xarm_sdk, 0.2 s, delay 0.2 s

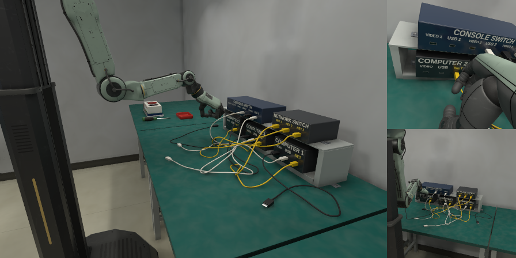R 635 130 913, 11 31 -94, 90 -43 -3, 14, tips 22 33 128, 23 79 130, 8 52 90, -14 48 80. Base. Camera 207 -922 1211, 28 91 -30, 95 -30 -2
arm.set_servo_cartesian([635.2, 130.5, 913.3, -178.0, -19.1, 63.7])
arm.set_gripper_position(100)
arm.move_thumb(22.0, 33.0, 128.2)
arm.move_index(23.2, 79.3, 130.4)
arm.move_middle(8.3, 52.0, 89.6)
arm.move_ring(-13.7, 48.5, 79.8)
base.move(0.0, 0.0, 0.0)

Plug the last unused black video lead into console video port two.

arm.set_servo_cartesian([633.0, 110.4, 869.9, -177.9, -19.3, 82.1])
arm.set_gripper_position(105)
arm.move_thumb(22.1, 33.0, 128.2)
arm.move_index(23.2, 79.4, 130.3)
arm.move_middle(8.3, 52.0, 89.8)
arm.move_ring(-13.7, 48.5, 79.9)
